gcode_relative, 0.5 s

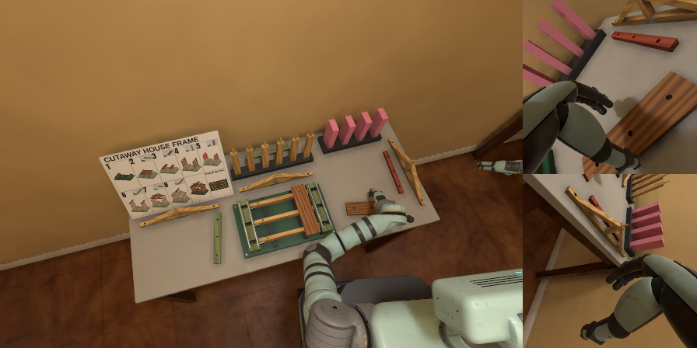R 539 -515 122, 36 -14 -92, 35 94 0, 61, tips 13 3 104, 18 76 105, 3 76 105. L 458 -76 43, 0 0 -100, -100 5 0, 67, tips 12 0 105, 18 -79 105, 3 -79 105. Base. Camera 104 376 1175, 42 -2 -91, -7 -100 -2

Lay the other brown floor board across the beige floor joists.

T2 G91 G1 X-0.7 Y0.4 Z-26.4 A0.0 B0.0 C0.0 S66.6
